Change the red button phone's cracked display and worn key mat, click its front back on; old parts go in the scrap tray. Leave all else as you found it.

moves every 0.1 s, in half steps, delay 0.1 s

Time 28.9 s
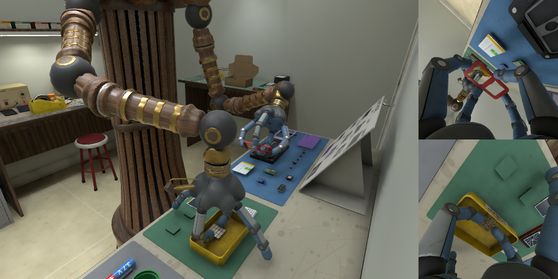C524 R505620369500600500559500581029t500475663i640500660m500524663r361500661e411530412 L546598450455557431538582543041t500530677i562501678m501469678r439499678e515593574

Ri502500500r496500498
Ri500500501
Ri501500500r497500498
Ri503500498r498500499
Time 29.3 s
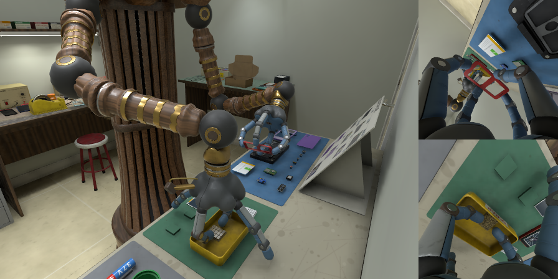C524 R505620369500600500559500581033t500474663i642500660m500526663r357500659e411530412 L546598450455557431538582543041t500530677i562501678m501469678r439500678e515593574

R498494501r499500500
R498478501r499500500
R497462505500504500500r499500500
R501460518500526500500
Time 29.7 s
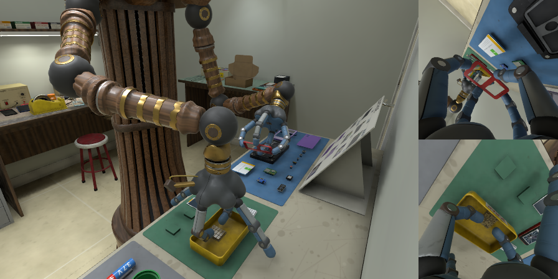C524 R505617369500600499560500580033t500474663i646500658m500526663r354500658e411529412 L546598450455557431538582543041t500530677i562501678m501469678r439500678e515593574

R506468534500548500500e498498499
R507482544502560499500e501506502
R510494547502566499500
R510500549500568500500
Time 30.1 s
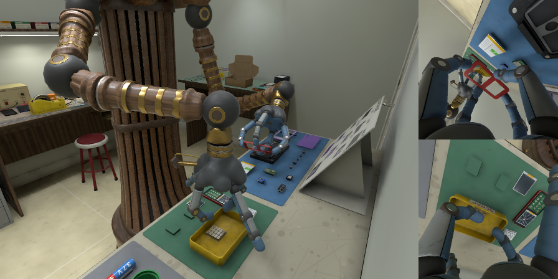C524 R507611378500600500588500547033t500474663i646500658m500526663r355500659e408530412 L546598450455557431538582543041t500530677i562501678m501469678r439500678e515593574

R510500547500568500500
R510498547502566499500e512522513
R510498547502566499500e510520514 Lt501473485i447497478m500544470r553501477
R508498548500568500500e511524516
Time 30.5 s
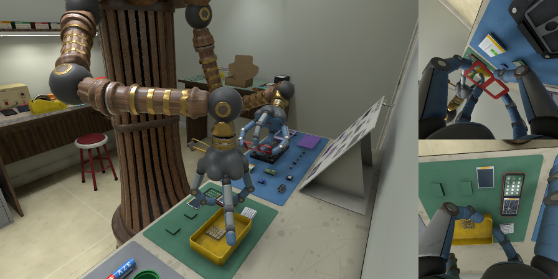C524 R509611387500600500600500503033t500474663i646500658m500526663r355500659e408535414 L546598450455557431538582543041t500530677i562501678m501469678r439500678e515593574

R508500548500568500500e511526518
R508500548500566500500e514526519
R508498543502560499500e513524517 Lt501473485i447499477r553498476
R506500534502546499500
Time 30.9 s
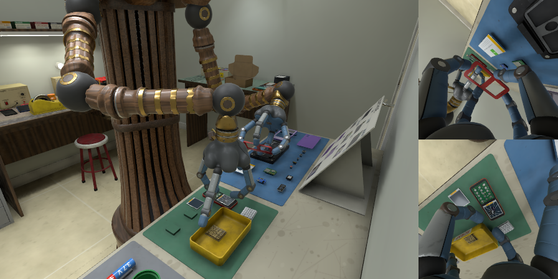C524 R512611397500600499588500453033t500474663i646500658m500526663r355500659e409541418 L546598450455557431538582543041t500530677i562499678m500469678r439501678e515593574

R504498522500532500500
R499498511500516500500
hold
Lt501473485i447500477
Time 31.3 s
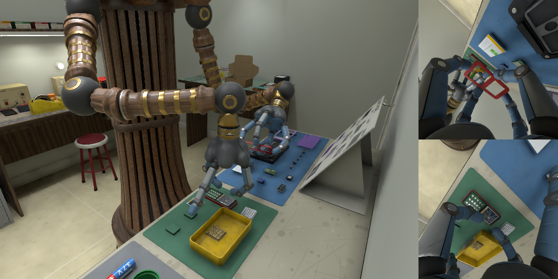C524 R513612401500600500577500436033t500474663i646500658m500526663r355500659e410544420 L546598450455557431538582543041t500530677i562499678m500469678r439501678e515593574

R498498501
hold
R498498501500500500500
hold
hold
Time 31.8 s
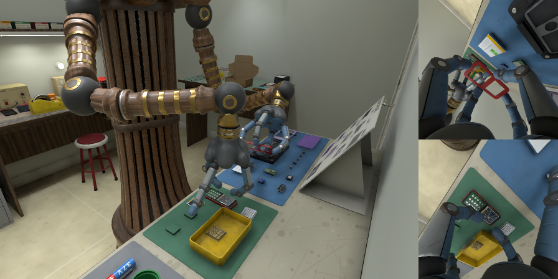C524 R513612401500600500577500436033t500474663i646500658m500526663r355500659e410544420 L546598450455557431538582543041t500530677i562500678m500469678r439500678e515593574

R498510501t500495500m500505500
R500524500
R501534502
R499534502
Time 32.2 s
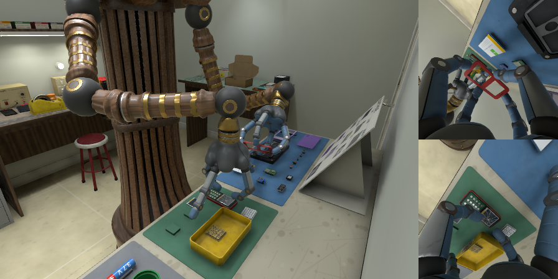C524 R513616401500600500577500436042t500469663i646500658m500530663r355500659e411546421 L546598450455557431538582543041t500530677i562500678m500469678r439500678e515593574

R496528501
R496516501m500500499
R498506501
hold
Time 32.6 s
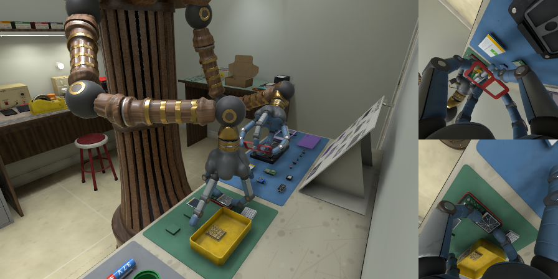C524 R513620401500600500577500436042t500469663i646500658m500530662r355500659e411547423 L546598450455557431538582543041t500530677i562500678m500469678r439500678e515593574

Rm500501501
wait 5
Rm500502502
R497502503
Lt501473486i446500477r553498477
Rt500499502
Rt500502501m500499501
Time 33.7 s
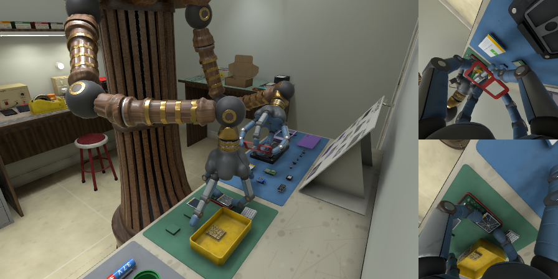C524 R513620401500600500577500436041t500469662i646500658m500530662r355500659e411547423 L546598450455557431538582543041t500530678i562501678m500469678r439500678e515593574

Rt500503499m500495498r499500499 Lt501473485i447499477r553499476
Rt500512493i494500505m500482489r502500502
Rt500519487i492500506m500471479r506500505
Rt500521485i492500506m500469476r509500507
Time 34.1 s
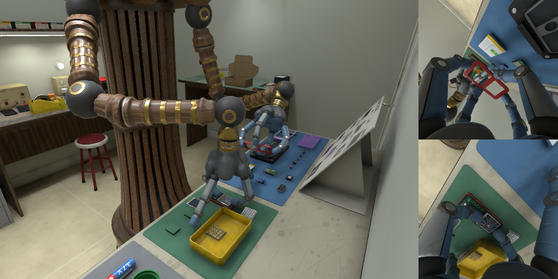C524 R513621401500600500577500436038t500472662i643500660m500529662r356500660e411547423 L546598450455557431538582543041t500530678i562501678m501469678r439500678e515593574

Ri492500506r510500508
R498500501i492500506r507500505
R498494501i492500505r503500502
R499484502t500520485i492500505m500470477r502500501
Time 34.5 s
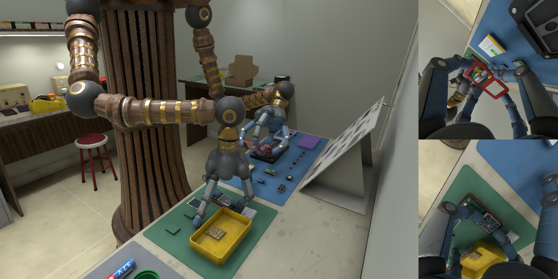C524 R513620401500600500577500436037t500472662i635500666m500529662r368500669e411547423 L546598450455557431538582543041t500530678i562501678m501469678r439500678e515593574

R497466503t500519486i492500505m500473480r504500502e501484489 Lt501473485i447498477r553500477
R496454501t500516488i492500505m500476483r505500503e500478485
R498458499i491500505m500477484r506500503
R498468501i491500504r506500503
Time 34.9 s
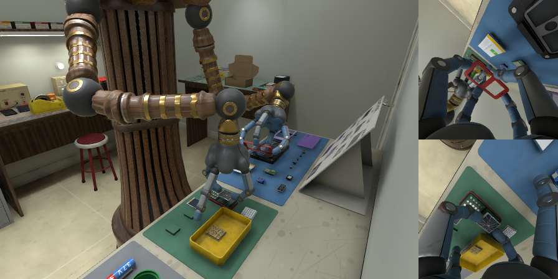C524 R513614401500600500577500436037t500472663i625500672m500528662r373500672e411545421 L546598450455557431538582543041t500530678i562501678m500469678r439500678e515593574

R498482501 Lt501473485i446498477
Rt500516489i496500502r505500502 Lt501473485
Lt501473485
Rm500477485r505500502 Lt501473485
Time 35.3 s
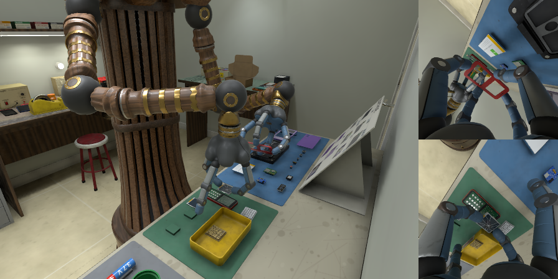C524 R513610401500600500577500436037t500472663i616500676m500528662r380500675e411543420 L546598450455557431538582543041t500530678i562500678m500469678r439501678e515593574

Ri510500493r491500494 Lt501473484
Ri512500493r489500493 Lt501473484
Ri514500492m500477484r488500492 Lt501473484
Ri515500490r488500491 Lt501473485
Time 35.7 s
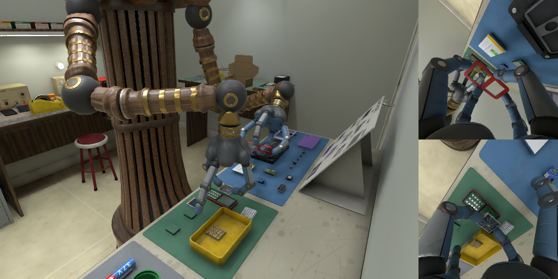C524 R513610401500600500577500436037t500472663i625500671m500529663r374500671e411543420 L546598450455557431538582543041t500530678i562500678m500469678r439501678e515593574

Ri513500491r488500491 Lt501473485
Ri510500492 Lt501473485
Rt500515489 Lt501473485
Lt501473485
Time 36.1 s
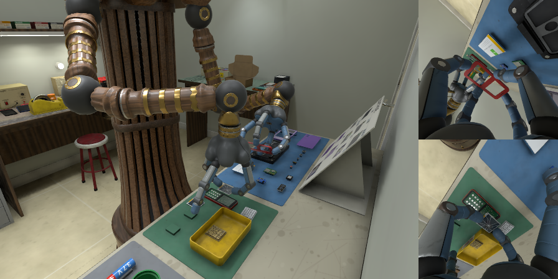C524 R513610401500600500577500436037t500472663i639500662m500529663r361500662e411543420 L546598450455557431538582543041t500530678i562500678m500469678r439501678e515593574

Lt501473485i446499476
Lt501473485
Lt501473485
Lt501473485i447499477
Lt501473485
R496498499500502500500 Lt501473485
R497498488500514500500 Lt501473485i446500476
R498498473499528498500 Lt501473485
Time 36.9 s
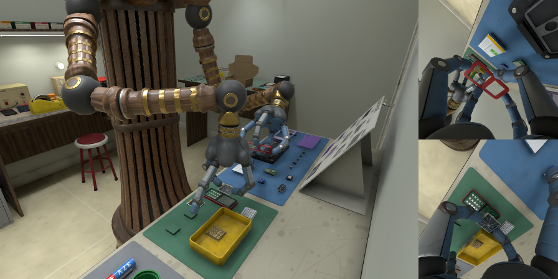C524 R513610400500600500574500433037t500472663i640500660m500529663r361500661e411544420 L546598450455557431538582543041t500530678i562500678m500469678r439500678e515593574

R498500457499546498500 Lt501473485r553498476
R498500442499560498500 Lt501473485i447499477
R498498436499566498500e518488499 Lt501473485
R497498434499568498500e520484498 Lt501473485r552499476
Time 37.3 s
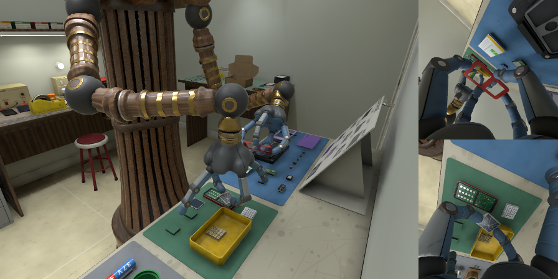C524 R513611390501600500545500411037t500472663i640500660m500529663r361500661e413544421 L546598450455557431538582543041t500530678i562501678m500469678r439500678e515593574

R497498432499568496500e521486500 Lt501473485
R497500434499568496500e523486502 Lt501473485
R497498434499568496500e529482500 Lt501473485r552500477
R499502438499564498500e532480501 Lt501473485
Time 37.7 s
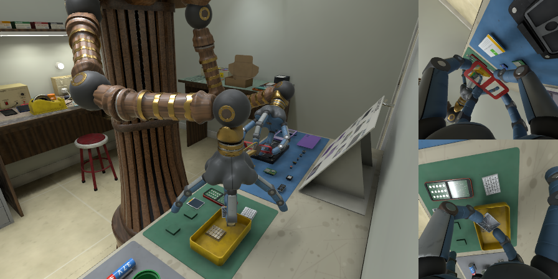C524 R513611374502600500493500400037t500472663i640500660m500529663r361500661e417540420 L546598450455557431538582543041t500530678i562501678m500469678r439500678e514593574

R498518449498552499500e533486505 Lt501473485
R497534461498540499500e530492510 Lt501473485
R497540482498522499500e524498510 Lt501473485
R497534497 Lt501473485
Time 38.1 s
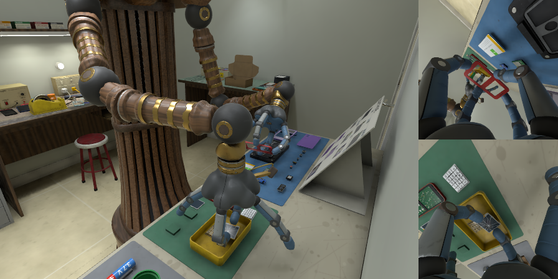C524 R513617363503600500457501410037t500472663i640500660m500529663r361500661e424537421 L546598450455557431538582543041t500530678i562500678m500469678r439500678e515593574

R499518502 Lt501473485
Lt501473485
R496498501 Lt501473486
Lt501473486
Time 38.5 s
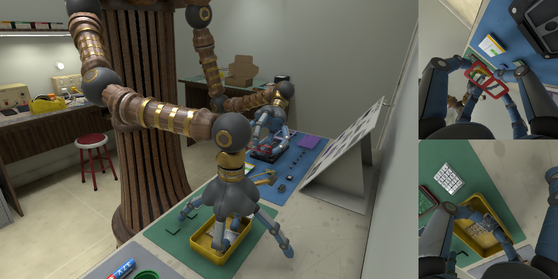C524 R513620364503600499457500410037t500472663i640500660m500529663r361500661e424538422 L546598450455557431538582543041t500530678i562500678m500469678r439500678e515593574

Rt500512492m500482488 Lt501473485
Rt500504498m500493497 Lt502473485m500544471
Rt500499500m500501500 Lt502473485
Rt500498500 Lt502473485
Rm500502500 Lt502473485
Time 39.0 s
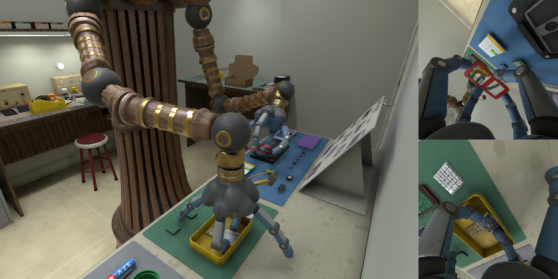C524 R513620364503600499457500410037t500472663i640500660m500529663r361500661e424538422 L546598450455557431538582543041t500530678i562500678m500469678r439500678e515593574

Rt500498500i501500500r498500499 Lt502473485
Ri503500499r496500498 Lt502473485
Ri504500498r496500498 Lt502473485
R496494501r497500498 Lt502473485
R497476503 Lt502473485
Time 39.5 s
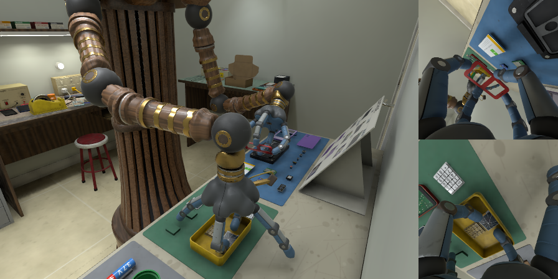C524 R513620364503600499457500410041t500470663i644500659m500530663r356500659e424538422 L546598450455557431538582543041t500530678i562500678m500469678r439500678e515593574

R494460508500494500500i501500500 Lt502473485
R481460526500472500500r499500499 Lt502473485
R468472547501450502500i501500500r499500500 Lt502473485
R460486557501438502500 Lt502473485
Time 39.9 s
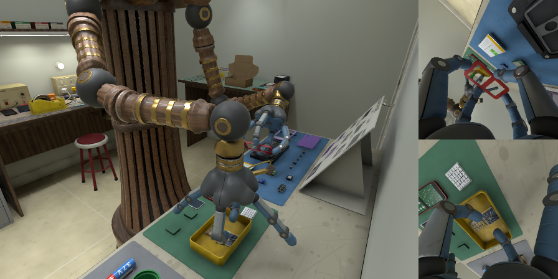C524 R512613366503600498466500406041t500470663i646500657m500530663r355500658e419540421 L546598450455557431538582543041t500530678i562500678m500469678r439500678e515593574

R458496562501434502500e444524495 Lt502473485
R458500562501432504500i501500499e446516495 Lt502473484
R458502562501432504500i502500498e451516498 Lt502473484
R458502562501432504500e454516499 Lt502473484
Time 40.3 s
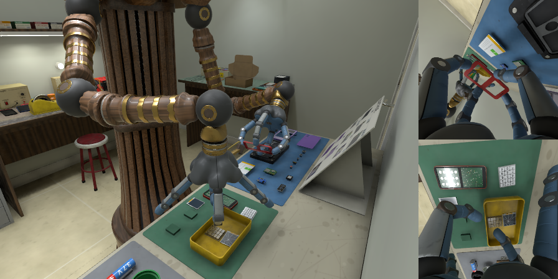C524 R502611381502600498521498402041t500470663i644500659m500530663r354500658e402547420 L546598450455557431538582543041t500530678i562500678m500469678r439500678e515593574

R458500562501434504500e456512498 Lt502473485i446499476
R460500562503434503500e458508500 Lt502473485
R461500559503438503500e464504498 Lt502473485
R470500546503452503500 Lt502473485i447499477
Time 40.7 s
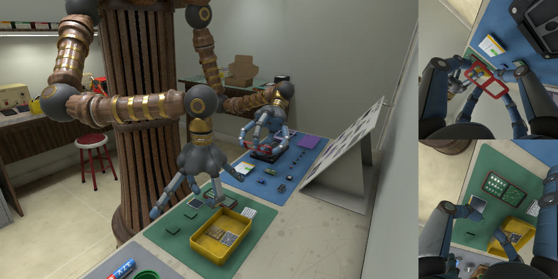C524 R494611394501600499566498425041t500470663i644500659m500530663r354500658e391550420 L546598450455557431538582543041t500530678i562500678m500469678r439500678e515593574

R478500531503466503500 Lt502473485
R488500516502482501500 Lt502473485
Lt502473485i446499476
Lt502473485
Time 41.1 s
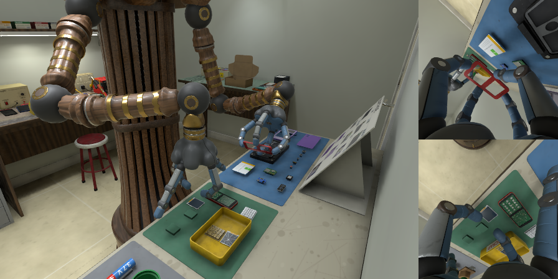C524 R490612400500600500581500441041t500470663i644500659m500530663r354500658e388550420 L546598450455557431538582543041t500530678i562500678m500469678r439500678e515593574

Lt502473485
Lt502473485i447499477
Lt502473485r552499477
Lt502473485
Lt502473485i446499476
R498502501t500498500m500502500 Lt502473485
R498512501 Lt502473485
